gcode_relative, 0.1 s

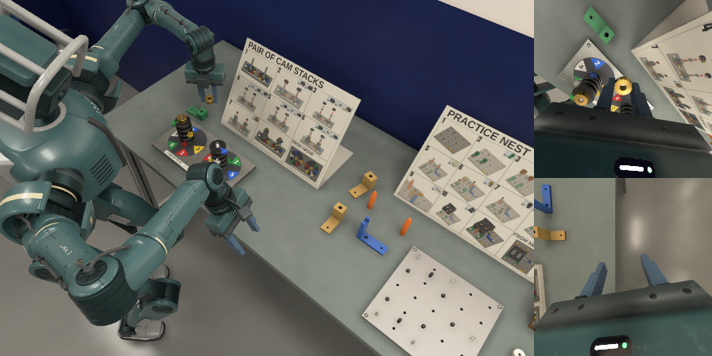R 471 -224 161, 37 -23 -90, -54 -84 -1, 60. L 370 275 154, 0 1 -100, 99 -17 0, 28. Base. Camera 494 -689 1038, 3 59 -81, 100 -6 0

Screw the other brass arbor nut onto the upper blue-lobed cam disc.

T2 G91 G1 X4.2 Y-26.7 Z1.1 A0.0 B-0.2 C1.9 S17.1
